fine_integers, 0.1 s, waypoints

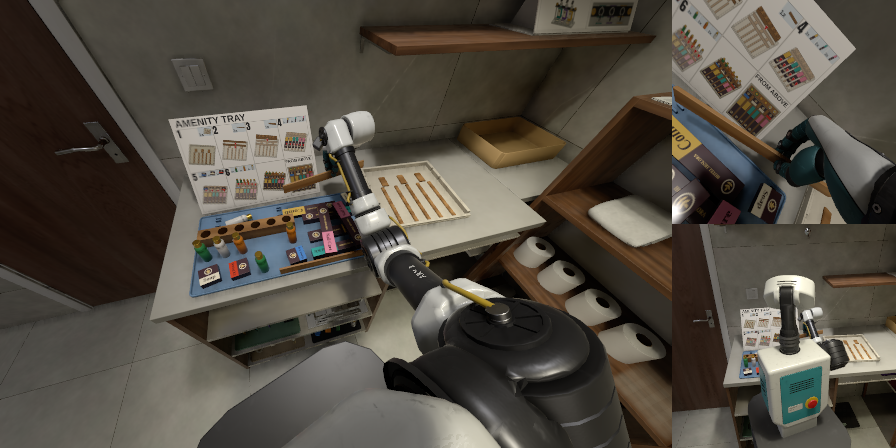R 626 -375 116, 0 0 -100, 100 -6 0, 2, tips 15 38 124, 23 54 125, 7 54 125, -10 43 56, -21 40 52. Base. Head -32 47. Camera 85 -45 579, 55 -36 -76, -52 -85 2
62602,-37489,11636,22803,21578,-34,179,1542,3762,12390,2323,5446,12538,659,5436,12462,-991,4288,5596,-2095,3985,5230,0,0,0,-5513,8155

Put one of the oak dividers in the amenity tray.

62543,-37460,11744,22949,21413,13,29,1631,4786,12029,2300,4929,12362,616,4987,12257,-1006,4313,5534,-2109,4073,5186,431,-4838,-855,-5473,8157
